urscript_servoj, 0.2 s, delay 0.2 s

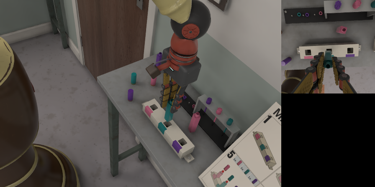R joints 43 24 27 85 0 43 -39, 479 -416 132, 0 -1 -100, -6 -100 1, 18. Torso joints 261. Base. Camera 92 -730 729, 43 50 -76, 81 -59 7
servoj([0.7486, 0.4166, 0.4777, 1.4896, -0.0002, 0.7456, -0.6851])
rq_move(220)
set_torso([0.261])
set_base([0.000, 0.000, 0.0000])

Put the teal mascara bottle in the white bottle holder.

servoj([0.7525, 0.4363, 0.4845, 1.4804, 0.0005, 0.7291, -0.6895])
rq_move(228)
set_base([0.000, 0.000, 0.0001])
